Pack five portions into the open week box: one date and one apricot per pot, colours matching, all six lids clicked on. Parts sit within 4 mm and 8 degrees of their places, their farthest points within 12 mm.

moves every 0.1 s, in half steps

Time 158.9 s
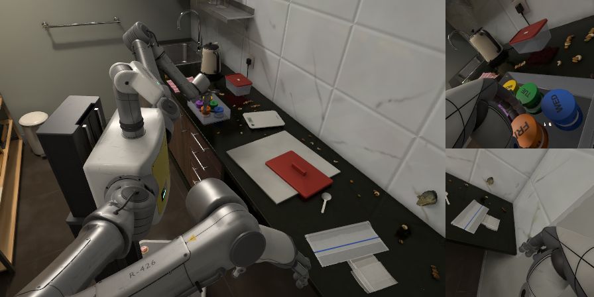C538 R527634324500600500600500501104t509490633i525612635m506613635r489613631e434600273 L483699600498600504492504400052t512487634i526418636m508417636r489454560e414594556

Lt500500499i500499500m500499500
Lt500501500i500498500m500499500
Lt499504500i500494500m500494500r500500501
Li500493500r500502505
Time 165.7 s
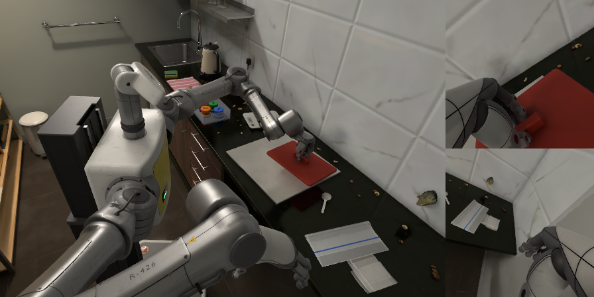C538 R528634324500600500600500501104t509490633i525612635m506613635r489613631e433601273 L592686484500600500417500444010t516465634i526439635m506439635r489454560e519631542

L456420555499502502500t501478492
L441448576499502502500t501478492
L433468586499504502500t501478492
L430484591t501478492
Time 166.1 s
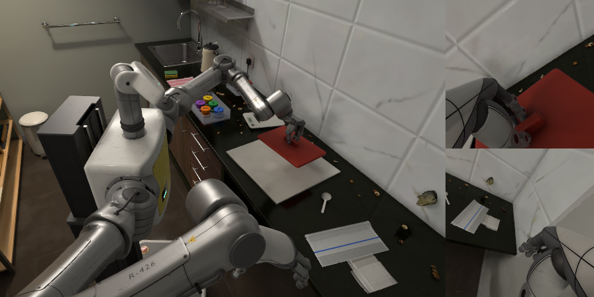C538 R527634324500600500600500501104t509490633i525612635m506613635r489613631e433600273 L579676499499600499416499445010t516465634i526439635m506439635r489454560e505623554

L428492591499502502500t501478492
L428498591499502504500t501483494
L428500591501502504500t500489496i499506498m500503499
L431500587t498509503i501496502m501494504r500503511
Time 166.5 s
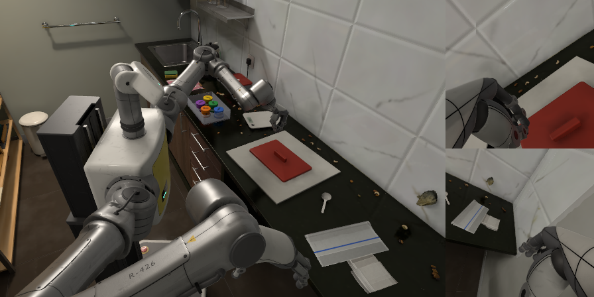C538 R527634324500600500600500501104t509490633i525612635m506613635r489613631e433600273 L565676517497600499416497446000t518453631i525443634m506447632r489454560e482618565

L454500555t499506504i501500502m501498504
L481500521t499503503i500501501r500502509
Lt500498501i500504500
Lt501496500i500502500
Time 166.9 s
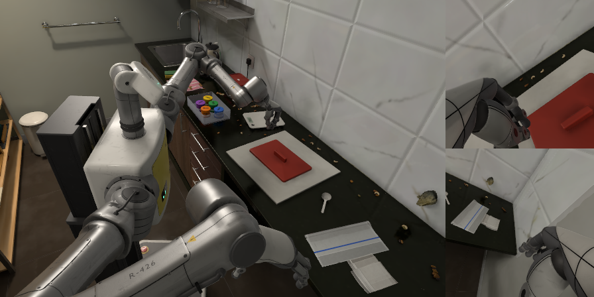C538 R528634324500600500600500501104t509490633i525612635m506613635r489613631e434600273 L561676522497600499416497446000t517457634i526444635m507445635r489457571e473616568

Lt501491497i499504499m499505498r500500499
Lt502482493i498508496m499509495r500500497
L499502496t502482492i498509496
L511512485t500495497i499500499m500498499r500500499
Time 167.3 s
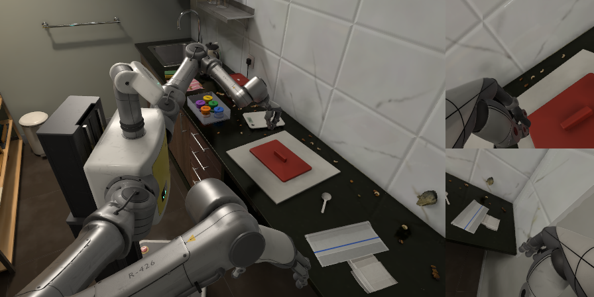C538 R527634324500600500600500501104t509490633i525612635m506613635r489613631e434600273 L561676522497600499416497446000t518453633i526445635m507448634r489457568e473616568

L525524468501500498500t497512500i500487500m500484501r500500502
L538538451t496521501i501482501m500482501r500500503
L543546442501500496500i500483501m500481502
L544552438
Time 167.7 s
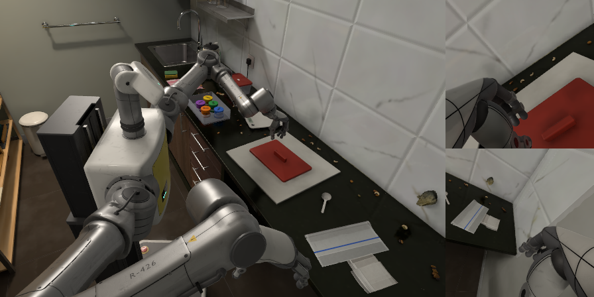C538 R528634324500600500600500501104t509490633i525612635m506613635r489613631e434600273 L569684512498600500416499446029t515472634i526426636m507427635r489457571e486623565

L540552445499500496500
L526546462
L513534479
L504518493
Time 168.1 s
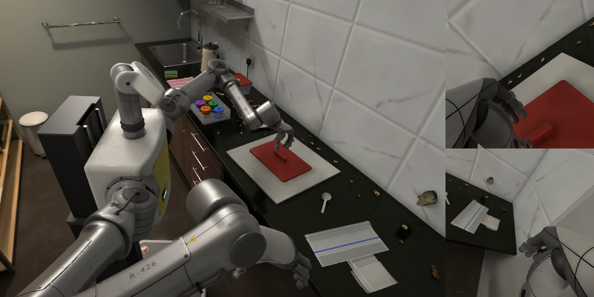C538 R527634324500600500600500501104t509490633i525612635m506613635r489613631e433600273 L575693505500600500416500446034t514474634i526425636m507424636r489457571e496631560

hold
hold
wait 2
L498514499
L498530499501500498500
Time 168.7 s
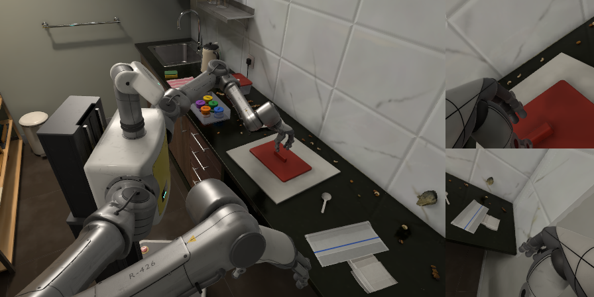C538 R527634324500600500600500501104t509490633i525612635m506613635r489613631e433600273 L575694504500600500416500446034t514474634i526425636m507424636r489457571e497632560

L500540500e508520496
L499538502t500498500i500504499m500502499e505514497
Re504500499 L498528499t501495500i500507499m500506499
L498518499t501492500i500510500m500509500
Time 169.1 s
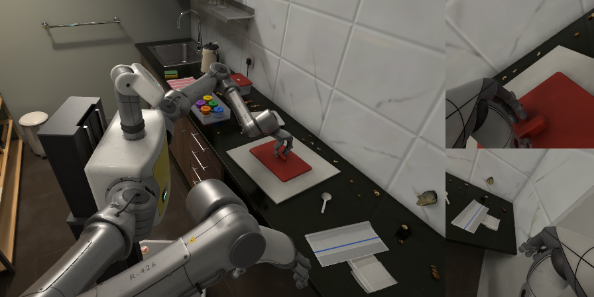C538 R527634324500600500600500501104t509490633i525612635m506613635r489613631e434601273 L575702505500600500416500446031t515473634i526427635m507425635r489457571e498635560

L498508499500500500500t502490500i500510500m500511500
Lt501491500i500504500m500504500
Lt500503500i500504500m500504500
Li500501500m500505500
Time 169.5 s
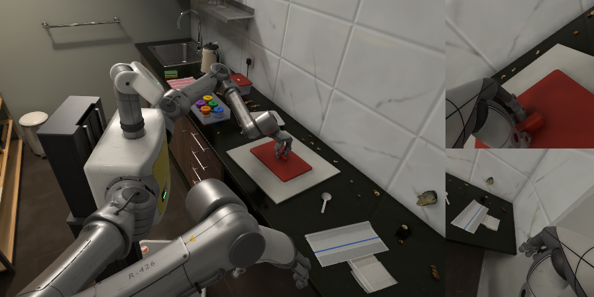C538 R527634324500600500600500501104t509490633i525612635m506613635r489613631e433600273 L575703504500600500416500446014t516465634i526435636m507435635r489457571e498635560

Li500501500m500505500
L497498501m500505500
Lt501491498i499505498m500502498r500500499
Lt502482495i498509497m500506496r500500497
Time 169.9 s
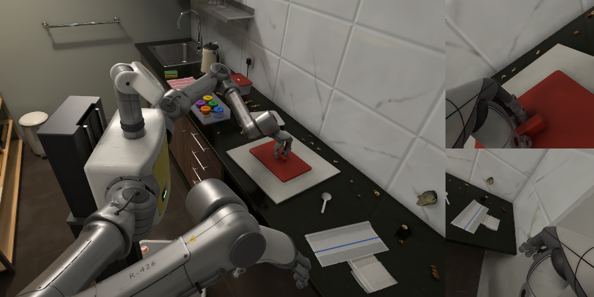C538 R527634324500600500600500501104t509490633i525612635m506613635r489613631e433600273 L575703505500600500416500446014t515469634i526438635m507440636r489457571e498635560

Lt502475493i498512496m499509495
Lt502478493m499510495r500500497
Lt502479493r500500497
Lt501479493r500500497
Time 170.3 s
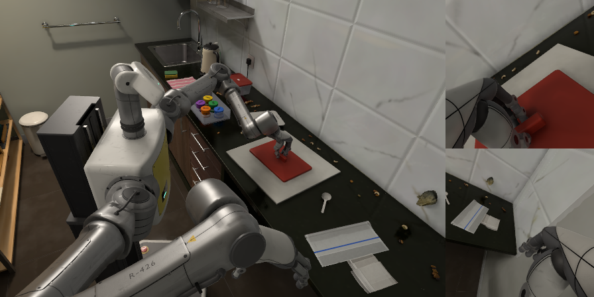C538 R527634324500600500600500501104t509490633i525612635m506613635r489613631e433600273 L575704505500600500416500446010t516466634i526439635m506439635r489457567e498635560

Lt501479493r500500497
Lt501479493r500499497
L498484499t501479493r500499497
L498456499t501479493r500499497
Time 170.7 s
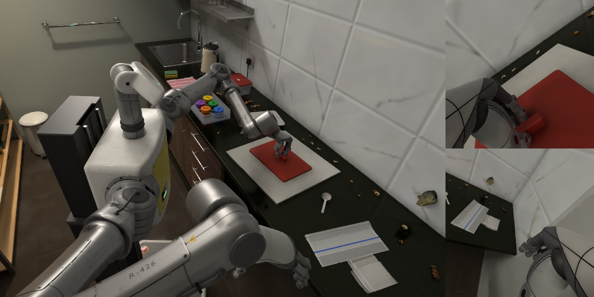C538 R527634324500600500600500501104t509490633i525612635m506613635r489613631e433600273 L575703504500600500416500446010t516466634i526439635m506439635r489456563e498635560

L497422503t501479493r500499498
L494394506500502500500t501479493i498511496
L480392523499502502500t501479493r500498499
L460410548501502503500t501479493
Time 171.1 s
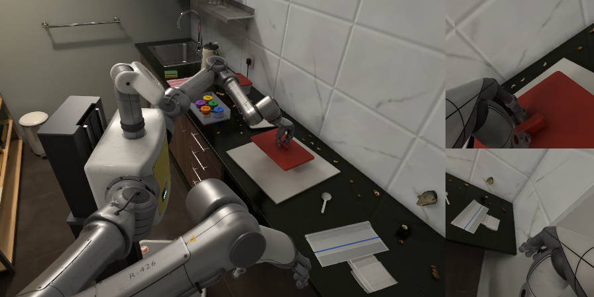C538 R527634324500600500600500501104t509490633i525612635m506613635r489613631e433600273 L574685506500600500415500447010t516466634i526440635m506439635r489454561e494626561

L442438572501502503500t501479493
L432462586499502502500t501479493
L425480592499502504500t501479493
L425490594t501479493
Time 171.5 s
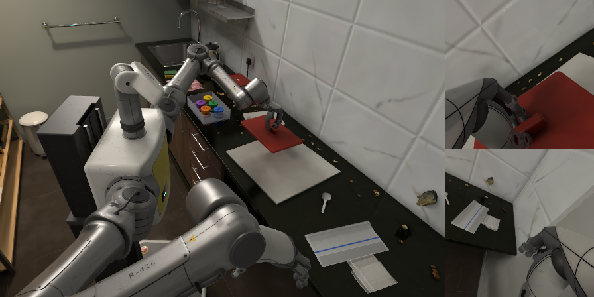C538 R527634324500600500600500501104t509490633i525612635m506613635r489613631e433600273 L560676522499600500414499448010t516466634i526440635m506439635r489453561e471616568

L425494592499502502500t501479493
L425496592499502502500t501479493
L425498592t500479493
L425498594501502503500t500479493
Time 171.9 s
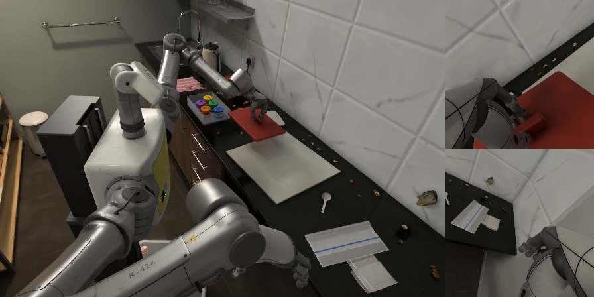C538 R527634324500600500600500501104t509490633i525612635m506613635r489613631e434600273 L545676541497600499414497450010t516466634i526440635m506439635r489453561e445606568

L427498593501502504500t500479493e398462477
L427496593t500479493e406468473
L425496592499502502500t500479493m500509496e411472468
L425498594499502502500t500479493
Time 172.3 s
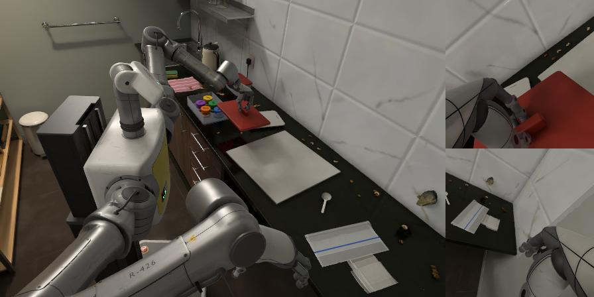C538 R527634324500600500600500501104t509490633i525612635m506613635r489613631e434600273 L530676560495600499413496451010t516466634i526440635m507439635r489453561e425599562

L425498592t500479493i497511495
L425496592499500502500t500479493
L425496592501502503500t500479493
L425496592501502503500t500479493e460486473
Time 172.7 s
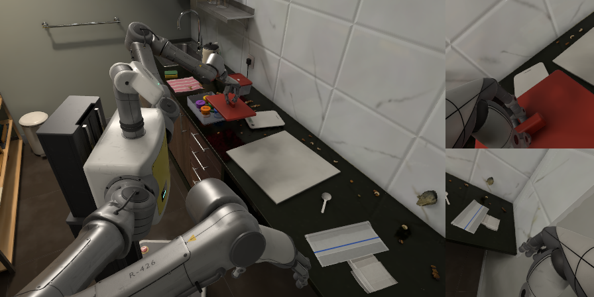C538 R527634324500600500600500501104t509490633i525612635m506613635r489613631e434600273 L514676579494600499412494452010t516466634i525440635m507439635r489453561e412593555

L426498590t500479493e467494479
L425498592499502502500t500479493e473500485
L425498592t500479493e478502489
L425498592501502504500t500479493e482510497
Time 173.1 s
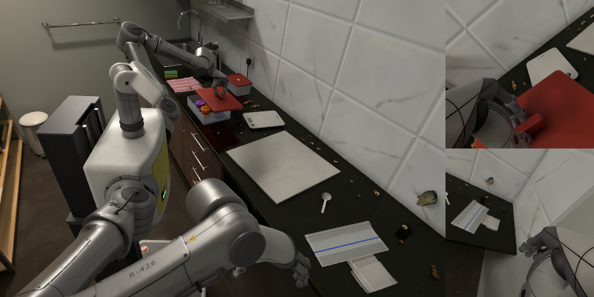C538 R527634324500600500600500501104t509490633i525612635m506613635r489613631e434600273 L499676598493600498412493453010t516466634i525440635m507439635r489453561e406593551

L433498582t500479493e485516502
L447502563t500479493
L467504540t500479493
L485500516t500479493
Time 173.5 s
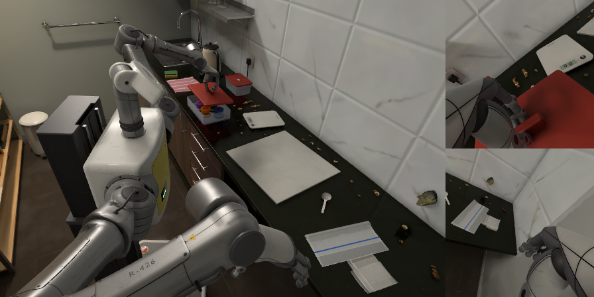C538 R527634325500600500600500501104t509490633i525612635m506613635r489613631e434600273 L488677612492600498412492454010t516466634i525440635m507439635r489453561e403596552

Lt499479493
R499500497 Lt499479493
Lt499479493
Lt499479493
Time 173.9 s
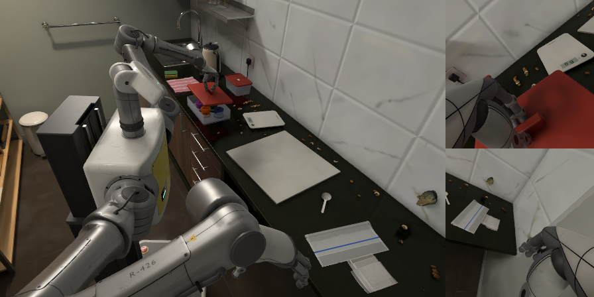C538 R527634325500600500600500501104t509490633i525612635m506613635r489613631e434600273 L488677612492600499412492454010t516466634i525440635m507439635r489453561e403596552

Lt499479493
Lt499479493
Lt499479493
Lt499479493
Lt499479493
Lt499479493
L496498499t499479493
L494514498t499479493
L494534498501500498500t499479493
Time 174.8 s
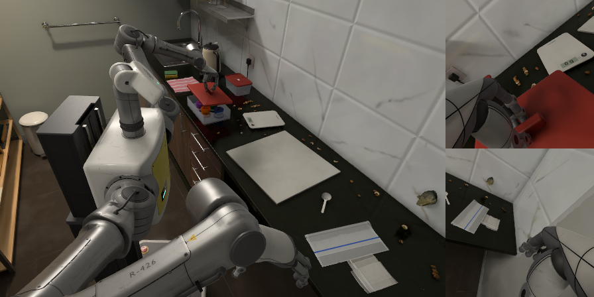C538 R527634325500600500600500501104t509490633i525612635m506613635r489613631e434600273 L487678612492600499412492454010t516466634i525440635m507439635r489453561e404596552

L497544497t499479493
L499542497t499479493
L499532497t499479493
L499524497t499479493
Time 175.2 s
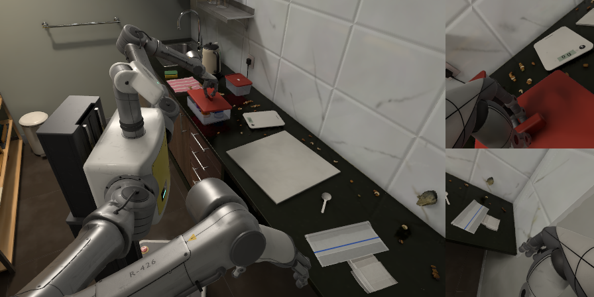C538 R527634325500600500600500501104t509490633i525612635m506613635r489613631e434600273 L487687612492600499412492454010t516466634i525440635m507439635r489453561e406596553

L498516499501500498500t498479493
L496510499t498479493
L491504501t498479493
L487500502t498479493
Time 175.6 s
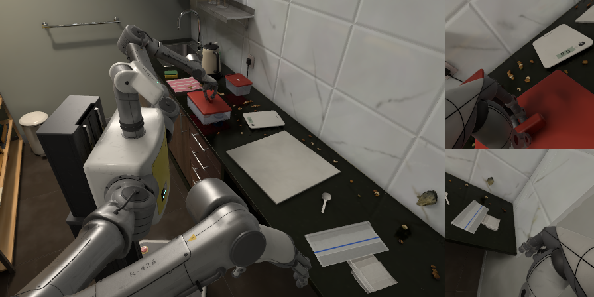C538 R527634325500600500600500501104t509490633i525612635m506613635r489613631e434600273 L487690612493600499412493454010t516466634i525440635m507439635r489453561e407597554

L487502502501500496500t498479493
L487504500500500492500t498479493
L487506500501500490500t498480493
L490504499501500490500t498480493
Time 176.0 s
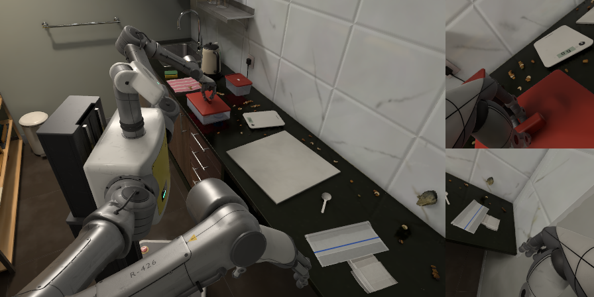C538 R528634325500600500600500501104t509490633i525612635m506613635r489613631e434600273 L485691613497600499411497454010t516466634i525439635m507439635r489453561e405598553

Lt498480493
L496498499t498479493
Lt498479493
Lt498480493
L498498499t498476491i498513495m499510495
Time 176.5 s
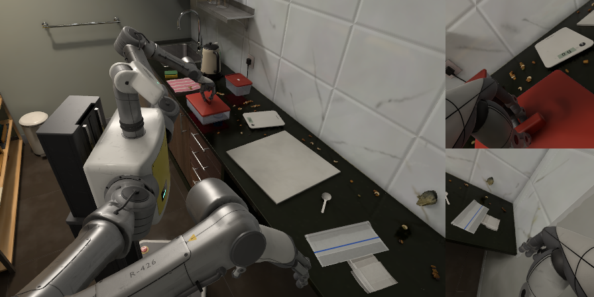C538 R527634325500600500600500501104t509490633i525612635m506613635r489613631e434600273 L484692613500600500411500454010t516466634i525439635m507439635r489453561e404598553

L498504499t499472489i498514494m499512494
L498510499t499470488i497516494m499514494
L499514497t499471488
L499518497t499471488
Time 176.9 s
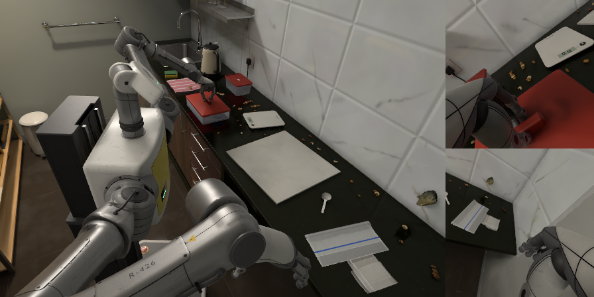C538 R527634324500600500600500501104t509490633i525612635m506613635r489613631e434600273 L484693613500600500411500454009t516465634i526440635m508440635r489453561e405598553

L498524499t499471488
L498530499t503469488i497515494m497514493
Lt503469488
L496528499t503469488
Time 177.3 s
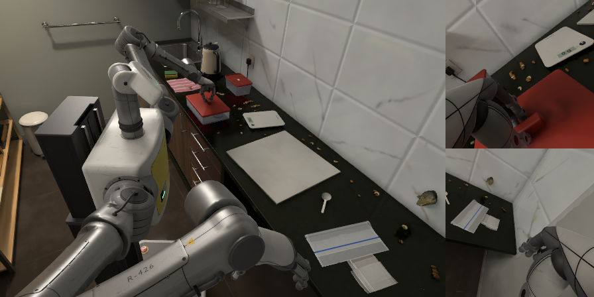C538 R527634324500600500600500501104t509490633i525612635m506613635r489613631e434600273 L485693612501600501411501454009t516466634i526440635m506440635r489453561e406598554

Lt503469488
Lt503469488
L496526501t503469488
L496520501t503469488
L496514501t503469488
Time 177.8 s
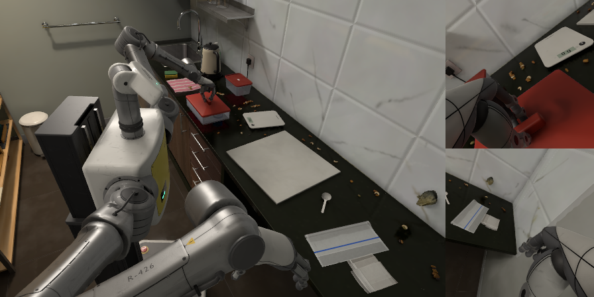C538 R527634324500600500600500501104t509490633i525612635m506613635r489613631e434600273 L485693612501600500411501454009t516466634i526440635m506440635r489453561e405598554

L496506501t503469488
L496502499t502476492i497511496m500510495
L498502499t501492498i499504499m500504498
Lt500501500i500500499m500500499
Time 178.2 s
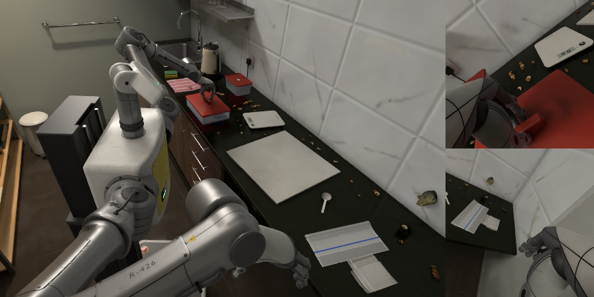C538 R527634324500600500600500501104t509490633i525612635m506613635r489613631e434600273 L485693613500600500411500454011t516467634i525439636m506439635r489453561e405598553

Li501500500m499500500
L496502499i500499500m500499500
Lt500500499
Lt500503500i500497500m500497500
Lt499507500i500491500m500491500r500501503
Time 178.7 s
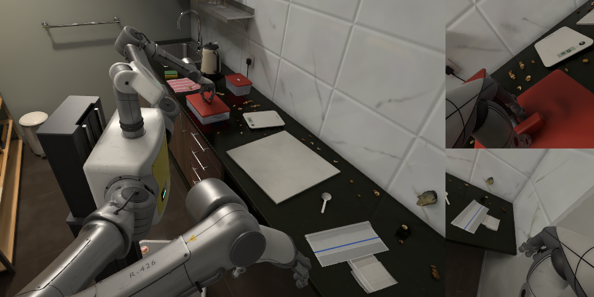C538 R527634324500600500600500501104t509490633i525612635m506613635r489613631e434600273 L484693612500600500411500454015t516468633i526437636m506437635r489453561e405598553

Li500488499m500489499r500501506
Lt500502501i500492500m501493500r500501506
L500494500t500499500i500497500r500501506
L500476500t500497500i500501500r500502505
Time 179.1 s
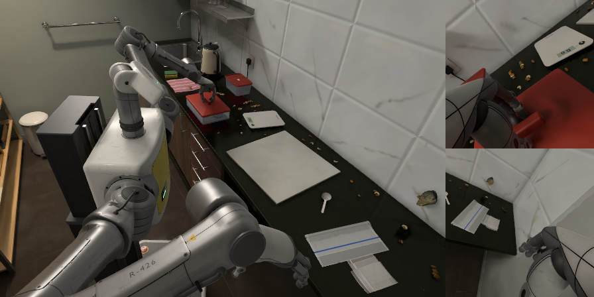C538 R527634325500600500600500501104t509490633i525612635m506613635r489613631e434600273 L484693613500600500411500454030t515473634i526427635m507427635r489455567e405598553

L498454499
L496430499i500501500r500501502
L499410497e465502479
L499402497
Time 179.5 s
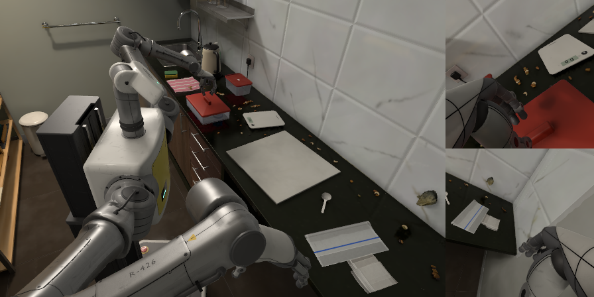C538 R527634325500600500600500501104t509490633i525612635m506613635r489613631e434600273 L484680613500600500411500454027t515471634i526428635m507427635r489457571e399598550

L498406499
L498424499e502466480
L500446500e528436477
L500472500e528446484
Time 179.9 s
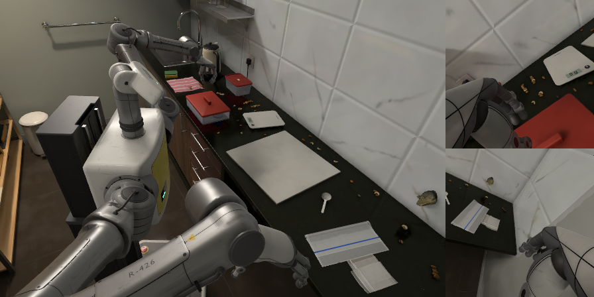C538 R527634325500600500600500501104t509490633i525612635m506613635r489613631e434601273 L484665613500600500411500454027t515471634i526428635m507427635r489457571e399591545

L501488498
hold
hold
hold
